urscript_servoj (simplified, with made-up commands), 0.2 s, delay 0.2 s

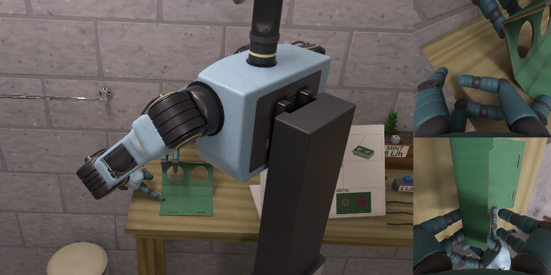R joints 74 23 -108 87 -89 60 106, 403 -34 87, -18 18 -97, -69 67 25, 48, tips 19 -32 116, 19 31 115, -19 32 116, -19 -33 116. L joints 41 22 -79 53 133 -41 -22, 475 -1 25, 6 -84 -53, -99 0 -11, 25, tips 19 -25 104, 19 -66 131, -19 22 85, -19 100 107. Torso joints 876. Base. Camera -484 728 927, 59 -62 -52, -71 -71 4
right: servoj([1.2954, 0.4021, -1.8927, 1.5146, -1.5524, 1.0478, 1.8565])
right: rq_move(146)
right: set_thumb([0.019, -0.032, 0.116])
right: set_index([0.019, 0.031, 0.115])
right: set_middle([-0.019, 0.032, 0.116])
right: set_ring([-0.019, -0.033, 0.116])
left: servoj([0.7192, 0.3845, -1.3749, 0.9253, 2.3176, -0.7229, -0.3804])
left: rq_move(197)
left: set_thumb([0.019, -0.025, 0.104])
left: set_index([0.019, -0.066, 0.131])
left: set_middle([-0.019, 0.022, 0.085])
left: set_ring([-0.019, 0.100, 0.107])
set_torso([0.876])
set_base([0.000, 0.000, 0.0000])

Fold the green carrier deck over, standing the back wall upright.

right: servoj([1.3364, 0.3071, -1.9064, 1.6740, -1.6132, 1.0528, 2.1248])
right: rq_move(149)
right: set_thumb([0.019, -0.032, 0.115])
right: set_index([0.019, 0.032, 0.115])
right: set_middle([-0.019, 0.032, 0.115])
right: set_ring([-0.019, -0.032, 0.116])
left: servoj([0.6693, 0.3792, -1.3237, 0.9199, 2.3258, -0.6919, -0.5154])
left: set_ring([-0.019, 0.085, 0.120])
set_torso([0.875])
set_base([0.000, 0.000, 0.0002])
